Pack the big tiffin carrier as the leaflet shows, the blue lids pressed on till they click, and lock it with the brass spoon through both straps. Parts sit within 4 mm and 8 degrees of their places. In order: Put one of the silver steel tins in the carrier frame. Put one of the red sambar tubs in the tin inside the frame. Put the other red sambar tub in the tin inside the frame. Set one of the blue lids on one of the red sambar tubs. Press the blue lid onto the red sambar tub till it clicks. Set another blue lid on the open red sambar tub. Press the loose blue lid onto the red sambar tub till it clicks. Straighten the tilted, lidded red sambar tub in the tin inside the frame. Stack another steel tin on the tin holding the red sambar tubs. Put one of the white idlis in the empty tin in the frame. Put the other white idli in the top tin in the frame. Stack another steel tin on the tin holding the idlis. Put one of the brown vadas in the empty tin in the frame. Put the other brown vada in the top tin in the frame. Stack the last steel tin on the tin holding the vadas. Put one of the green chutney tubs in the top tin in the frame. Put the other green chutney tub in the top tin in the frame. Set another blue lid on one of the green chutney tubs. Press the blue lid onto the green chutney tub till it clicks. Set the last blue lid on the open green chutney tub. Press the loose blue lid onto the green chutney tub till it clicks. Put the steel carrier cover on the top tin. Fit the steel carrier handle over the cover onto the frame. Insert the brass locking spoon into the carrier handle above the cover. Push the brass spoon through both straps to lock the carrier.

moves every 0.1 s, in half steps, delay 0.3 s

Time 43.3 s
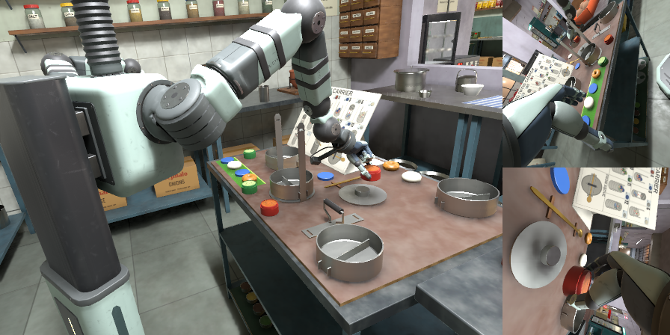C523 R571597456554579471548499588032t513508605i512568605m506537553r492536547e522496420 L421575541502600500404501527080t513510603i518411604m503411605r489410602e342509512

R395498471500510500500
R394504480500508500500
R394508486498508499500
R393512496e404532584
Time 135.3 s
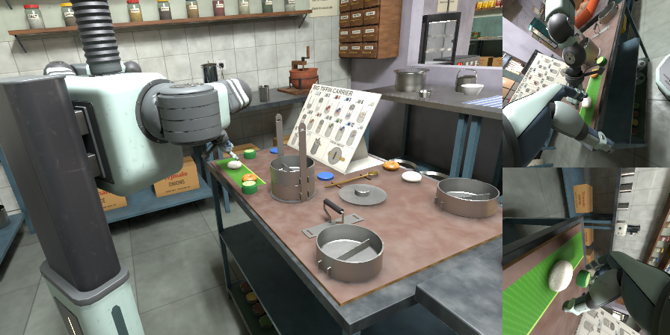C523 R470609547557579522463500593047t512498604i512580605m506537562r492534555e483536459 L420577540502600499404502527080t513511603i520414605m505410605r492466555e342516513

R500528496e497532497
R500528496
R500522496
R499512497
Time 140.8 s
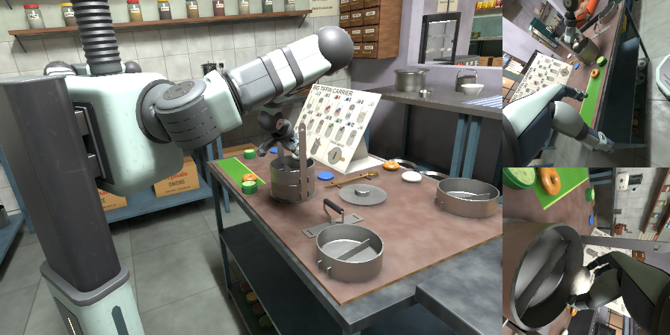C523 R527592485561579505492500600035t513507605i513572605m506538553r492536546e533512411 L420577540502600499404502527080t513511603i520414605m505410605r492466555e342516513

R499500497
hold
hold
R500514496501500498500e504518500
R498530493
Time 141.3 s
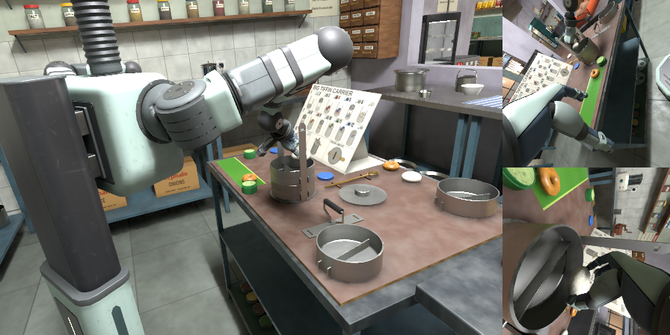C523 R527592485561579505492500600035t513507605i513572605m506538553r492536546e533512412 L420577540502600499404502527080t513511603i520414605m505410605r492466555e342516513

R500536494
R501536496
R500534496
R499528497500498500500
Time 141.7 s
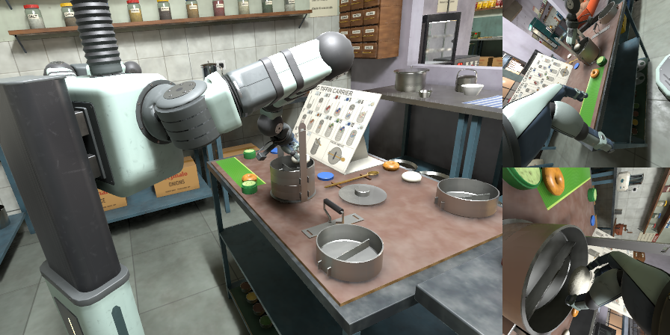C523 R527595485561579505492500600035t513507605i513572605m506538553r492536546e534515412 L420577540502600499404502527080t513511603i520414605m505410605r492466555e342516513

R499516497
hold
hold
hold
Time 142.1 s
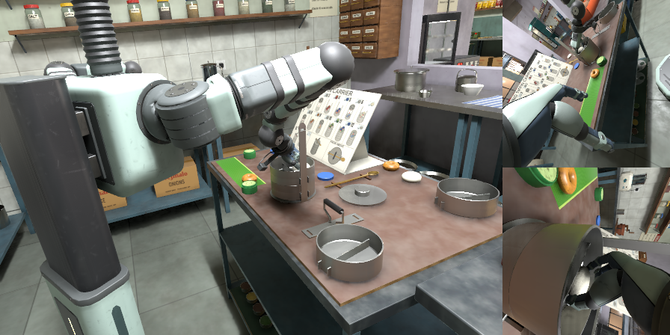C523 R527603484561579505491500600035t513507605i513572605m506538553r492536546e534519413 L420577540502600499404502527080t513511603i520414605m505410605r492466555e342516513

R501500498t501508500i500492500
Rt500501500i500499500
Rt500499500i500501500
hold
Rt500499500i500501500
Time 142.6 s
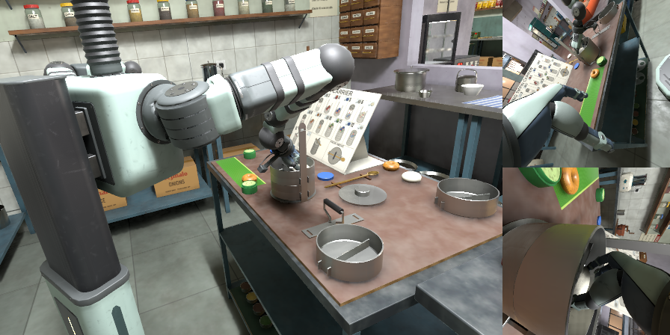C523 R527603484561579505491500600036t513507605i513572605m506538553r492536546e534519413 L420577540502600499404502527080t513511603i520414605m505410605r492466555e342516513

Rt500499500i500501500
R499486497t500498500i500502500
R499466497i500501500
R501446498500502500500t500499500m500499503r500499503
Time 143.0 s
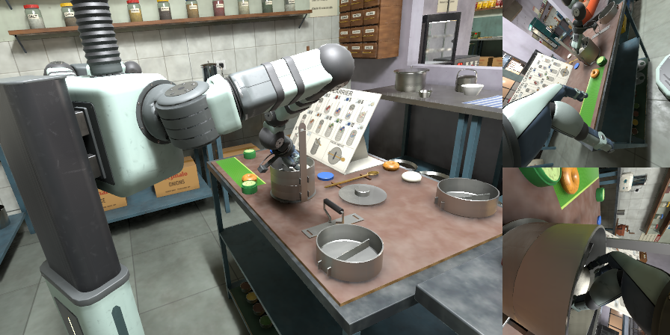C523 R527604484561579505491500600038t513505605i513574605m506538553r492536546e534520413 L420577540502600499404502527080t513511603i520414605m505410605r492466555e342516513

R500434500499504502500m500500505r500498505e495464492
R501420503500506504500m500500505r500498507e491456490
R503406503500506506500m500500505e489448483
R506396502500508506500m500500504r500500504
